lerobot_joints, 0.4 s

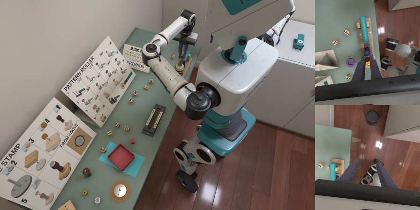R joints 118 85 -109 128 -83 96 -70, 325 -361 968, 0 0 -100, -92 -39 0, 62. L joints 94 -7 -86 78 -87 95 17, 399 -110 966, 0 1 -100, -93 -38 0, 15. Torso joints 355. Base. Camera -157 666 1859, 39 -39 -83, -71 -70 0
{"right_j1.pos": 118.1, "right_j2.pos": 85.1, "right_j3.pos": -108.9, "right_j4.pos": 128.1, "right_j5.pos": -82.7, "right_j6.pos": 95.7, "right_j7.pos": -69.7, "right_grip.pos": 48, "left_j1.pos": 93.9, "left_j2.pos": -6.7, "left_j3.pos": -86.0, "left_j4.pos": 78.1, "left_j5.pos": -86.8, "left_j6.pos": 94.7, "left_j7.pos": 17.4, "left_grip.pos": 12, "t1.pos": 354.8, "forward.pos": 0.0, "left.pos": 0.0, "turn_left.pos": 0.0}

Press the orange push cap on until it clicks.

{"right_j1.pos": 118.1, "right_j2.pos": 85.2, "right_j3.pos": -108.9, "right_j4.pos": 128.1, "right_j5.pos": -82.7, "right_j6.pos": 95.6, "right_j7.pos": -69.8, "right_grip.pos": 48, "left_j1.pos": 92.8, "left_j2.pos": -7.8, "left_j3.pos": -86.9, "left_j4.pos": 76.6, "left_j5.pos": -88.0, "left_j6.pos": 93.3, "left_j7.pos": 16.7, "left_grip.pos": 0, "t1.pos": 354.8, "forward.pos": 0.0, "left.pos": 0.0, "turn_left.pos": 0.0}
